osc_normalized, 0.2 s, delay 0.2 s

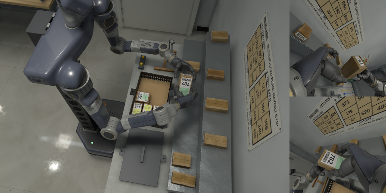R 549 -46 335, -10 91 -39, 99 8 -8, 55, tips 15 12 125, 24 82 125, 6 82 125, -10 42 56, -22 41 51. L 546 49 292, 11 -99 13, -99 -10 10, 85, tips 15 3 124, 24 -96 125, 6 -96 126, -10 -40 64, -22 -40 58. Base. Camera 448 -649 1312, -8 47 -88, 98 18 0

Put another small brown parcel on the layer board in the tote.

[-0.182, 0.113, -0.132, -0.207, -0.022, -0.014, 0.16, 0.000, 0.000, 0.000, 0.000, 0.000, 0.000, 0.000, 0.000, 0.000, 0.000, 0.000, 0.000, 0.000, 0.000, 0.000, 0.065, 0.199, -0.008, 0.097, 0.096, 0.171, -0.78, 0.000, 0.000, 0.000, 0.000, 0.000, 0.000, 0.000, 0.000, 0.000, 0.000, 0.000, 0.000, 0.000, 0.000, 0.000, 0.000, 0.000, 0.000]
